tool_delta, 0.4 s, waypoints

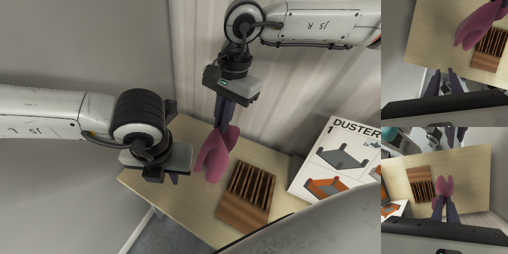R 89 323 314, 0 100 0, -68 0 73, 11. L -58 392 188, 2 99 16, 99 0 -12, 26. Base. Head -22 46. Camera 580, 0 72 70, 100 0 0

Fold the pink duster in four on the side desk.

R505481493500500468497 L500500500500500501500 B500500500 E499500
